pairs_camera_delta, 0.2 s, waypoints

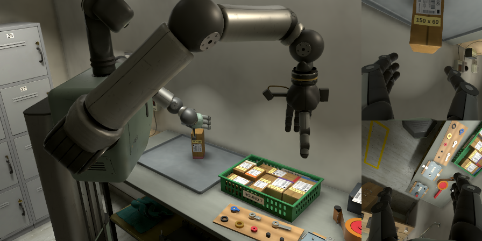R 307 45 884, 7 93 37, 18 -38 91, 126, tips 0 -75 145, 23 74 147, 0 74 147, -23 74 147. L 83 15 1753, 21 14 97, -98 0 21, 99, tips 0 60 145, 23 -57 147, 0 -57 147, -23 -57 147. Base. Camera 869, -7 -93 -37

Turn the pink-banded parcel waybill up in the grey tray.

R: position x=+0 y=+0 z=+0 rotation rx=+0.0 ry=+0.0 rz=+0.0 | L: position x=+0 y=+14 z=+6 rotation rx=+0.0 ry=+0.4 rz=+0.2 grip=-5 thumb thumb_x=+0 thumb_y=-5 thumb_z=+0 index index_x=+0 index_y=+2 index_z=+0 middle middle_x=+0 middle_y=+2 middle_z=+0 ring ring_x=+0 ring_y=+3 ring_z=+0 | base forward=+0 left=+0 turn_left=+0.0
